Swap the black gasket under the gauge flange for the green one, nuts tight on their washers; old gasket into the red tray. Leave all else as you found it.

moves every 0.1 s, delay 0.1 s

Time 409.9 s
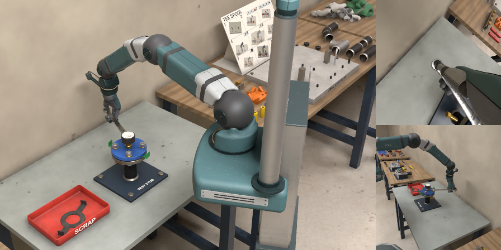C534 R421795701454580461560560552000t567593581i523560591m505553588e479690646

R506499504500505500500
R506499504500505500500
R507499505500505500500
R507499505500506499500
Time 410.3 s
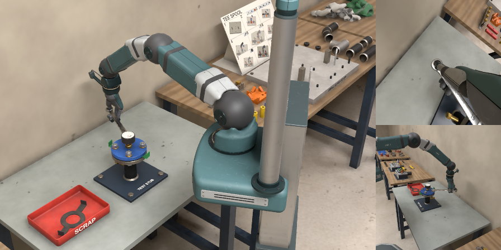C534 R422795703452580464563560549000t567593581i523560591m505553588e480690647

R507499504500506499500
R507499504500505500500
R507499504500505500500
R507498504500505500500
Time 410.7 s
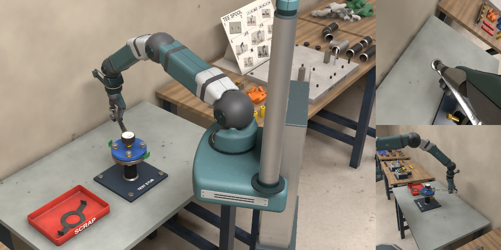C534 R424795705450580467567560544000t567593581i523560591m505553588e481689648

R507499504500505499500
R507499504500505499500
R508499504500505500500
R508499504500506500500
